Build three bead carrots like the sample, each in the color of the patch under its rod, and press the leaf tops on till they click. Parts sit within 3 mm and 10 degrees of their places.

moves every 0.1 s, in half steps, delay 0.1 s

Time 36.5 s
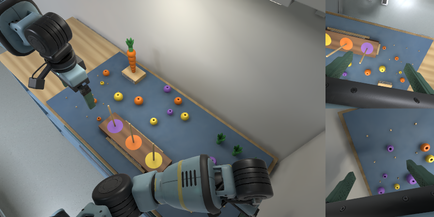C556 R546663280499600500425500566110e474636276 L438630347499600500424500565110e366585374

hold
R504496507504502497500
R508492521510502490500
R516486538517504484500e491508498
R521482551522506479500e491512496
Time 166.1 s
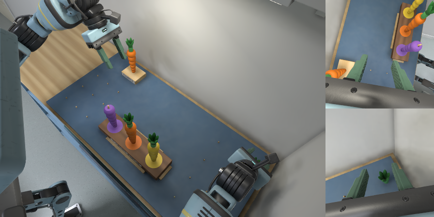C556 R582665314564557552562501422051e489644236 L461633385534589469435498424052e379627413

R502524502
hold
hold
hold
R500526500
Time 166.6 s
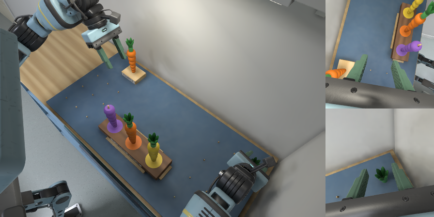C556 R583670314564557552563501422051e488648237 L461633385534589469435498424052e379627413

R502552500
R502556500
R500544500
R500532500
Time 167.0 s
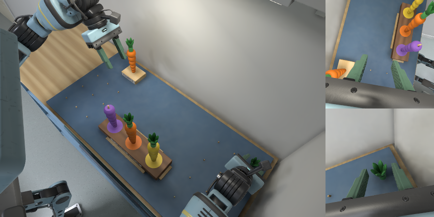C556 R583680314564557552563501422051e488653237 L461633385534589469435498424052e379627413

R500522500
R500510500
hold
hold
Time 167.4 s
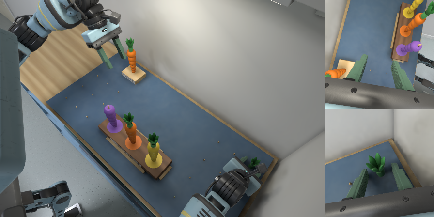C556 R583684314564557552563501422051e488654238 L461633385534589469435498424052e379627413

R500500500500500500460
R500500500500500500460
R500500500500500500460
R500500500500500500471
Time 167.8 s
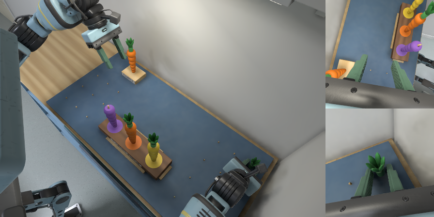C556 R583684314564557552563501422022e488654238 L461633385534589469435498424052e379627413

hold
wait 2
R500492500
R500482502
R500470500
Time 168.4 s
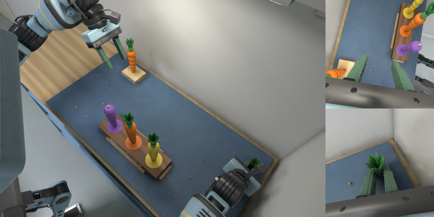C556 R583683314564557552563501422017e488654238 L461633385534589469435498424052e379627413

R495462503
R475446515
R453434528e505462476
R438428537e504458479
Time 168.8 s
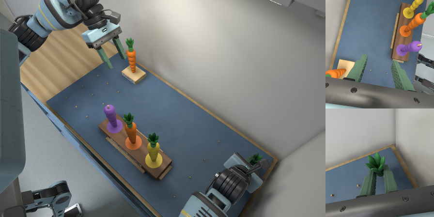C556 R581675315564557552563501422017e488650236 L461633385534589469435498424052e379627413

R431434541e502466487
R427438543e502472500
R427440543
R425442544
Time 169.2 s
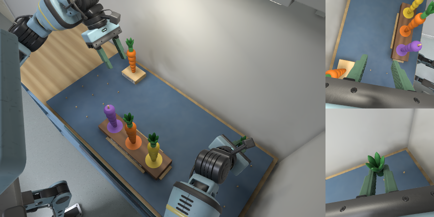C556 R564658325564557552563501422017e489641233 L461633385534589469435498424052e379627413

R421442543
R419446541
R418450539
R415454536
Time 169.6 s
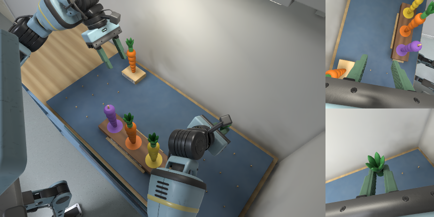C556 R549647334564556552563501422017e488636235 L461633385534589469435498424052e379627413

R411458534
R409462533
R406464531e489464529
R406470527
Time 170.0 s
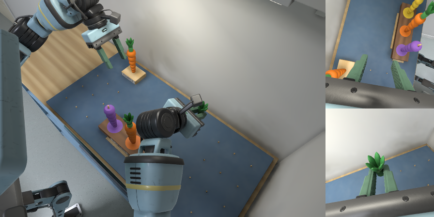C556 R529637341564556552563501422017e487630240 L461633385534589469435498424052e379627413

R403474524
R400480520
R397486517
R396490513
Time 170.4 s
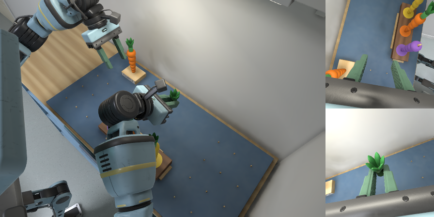C556 R507631347564557553563502422017e485624246 L461633385534589469435498424052e379627413

R398496510
R397502507e481476537
R397508505
R396514503
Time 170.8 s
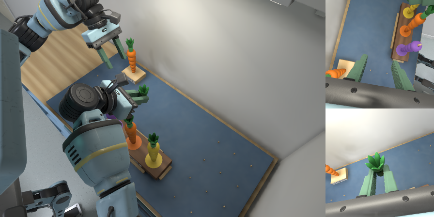C556 R481630349563557553563502422017e480618256 L461633385534589469435498424052e379627413

R401520504
R421526502
R447532501
R476522501
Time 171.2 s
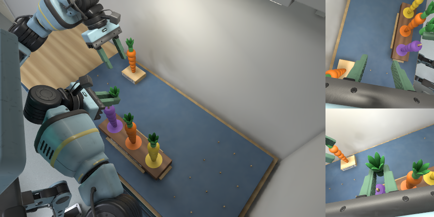C556 R463635350563557553563502422017e476618263 L461633385534589469435498424052e379627413

hold
R500500500
hold
R498500500
R489506498500500498500
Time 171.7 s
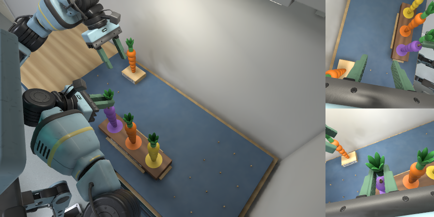C556 R460637350563557553563502422017e476619265 L461633385534589469435498424052e379627413

R479512496502500498500e491482504
R485514497e491476498
R495514497e495486497
R500518498
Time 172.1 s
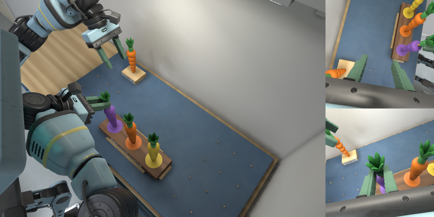C556 R457640350564556553563502422017e474615265 L461633385534589469435498424052e379627413

R500522500
R500524500
R500522500
R500520500
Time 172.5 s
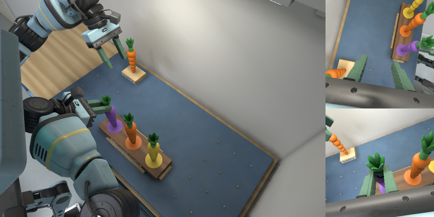C556 R457644350564555553563502422017e475617265 L461633385534589469435498424052e379627413

R500524500
R500524500
R500522500
R500510500
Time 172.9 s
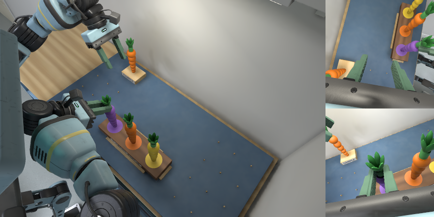C556 R457644349565553554563502422017e475618266 L461633384534589469435498424052e379627413

R500498500
R500496500
R500496500498500500500
hold
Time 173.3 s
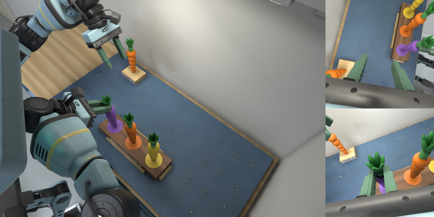C556 R457644350564556553563501422017e475617265 L461633385534589469435498424052e379627413

hold
R500496500500500498540
R500496500500500498540
R498498500500500500540
R500500500500500500534
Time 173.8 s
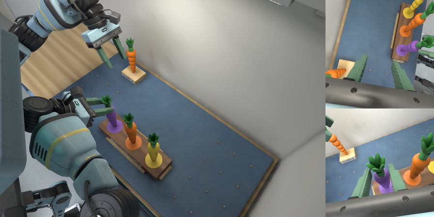C556 R457644350564556553563501422044e475617266 L461633385534589469435498424052e379627413

hold
hold
hold
hold
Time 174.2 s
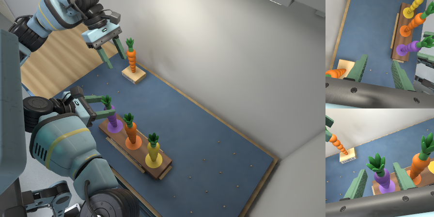C556 R457644350564556553563501422057e475617266 L461633385534589469435498424052e379627413

hold
hold
R500498500
R498482500500496500500
R498462498500490500500
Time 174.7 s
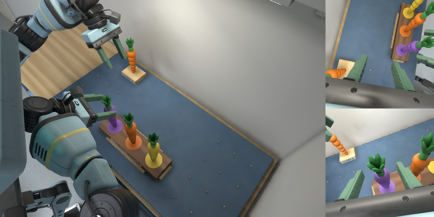C556 R457643350564556553563501423070e475616265 L461633385534589469435498424052e379627413

R497448496500486500500
R499440494500484500500e502472471
R508434488504484497500
R518430480505484497500
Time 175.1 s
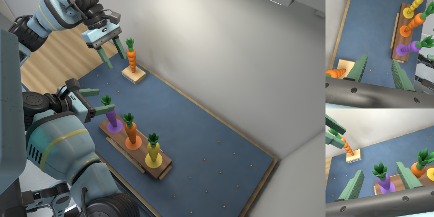C556 R457631349558555560571501430070e476611258 L461633385534589469435498424052e379627413

R536434464507484494500
R549442451509482492500
R552460445507482494500
R549476441504484499500
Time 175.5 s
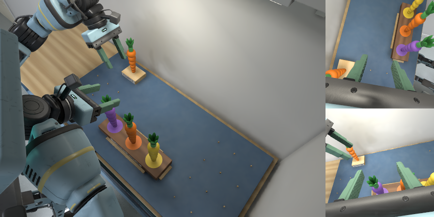C556 R464618341553550568579501438070e480611246 L461633385534589469435498424052e379627413

R545488440498484502500e518524409
R539492441496486501500
R530494449496488501500
R523500461496492503500
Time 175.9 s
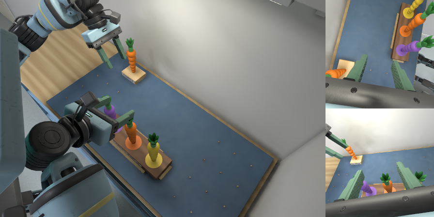C556 R474614326544550575586500449070e485618223 L461633385534589469435498424052e379627413

R512500479498496502500
hold
hold
hold
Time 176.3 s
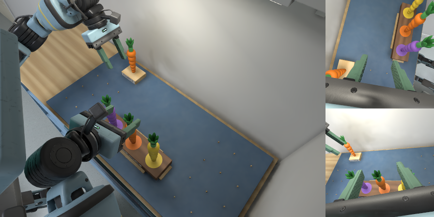C556 R477614322541551576588501452070e485620219 L461633385534589469435498424052e379627413

hold
hold
hold
hold
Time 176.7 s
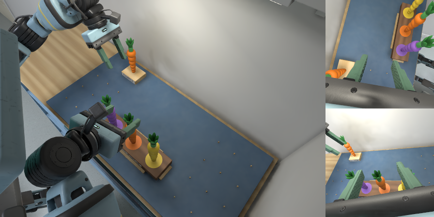C556 R477614322541551576587501451070e485619219 L461633385534589469435498424052e379627413

hold
hold
hold
hold
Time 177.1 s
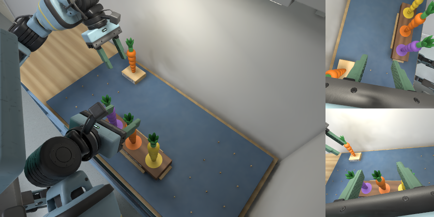C556 R477614322542551575587501451070e485619219 L461633385534589469435498424052e379627413

done
